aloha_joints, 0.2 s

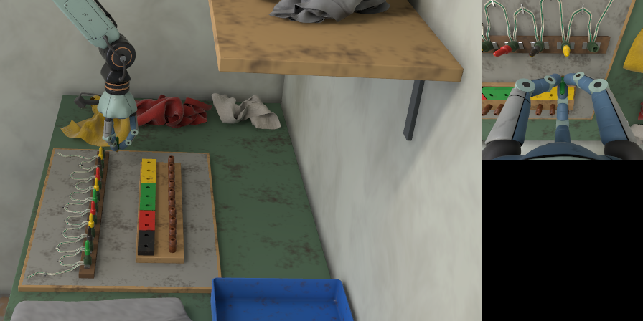R joints -17 38 99 -3 38 -40, 492 153 898, 1 0 -100, 51 86 0, 6, tips 0 -11 146, 10 5 146, -10 5 146. Torso joints 306. Base. Camera 556 -1575 1861, 13 86 -50, 99 -10 8
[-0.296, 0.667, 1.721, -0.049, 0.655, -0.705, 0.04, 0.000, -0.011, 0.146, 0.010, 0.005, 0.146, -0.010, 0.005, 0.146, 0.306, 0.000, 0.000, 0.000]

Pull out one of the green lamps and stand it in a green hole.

[-0.210, 0.710, 1.647, -0.039, 0.682, -0.798, 0.00, 0.000, 0.003, 0.138, -0.007, -0.004, 0.135, 0.008, -0.005, 0.134, 0.306, 0.000, 0.000, 0.000]
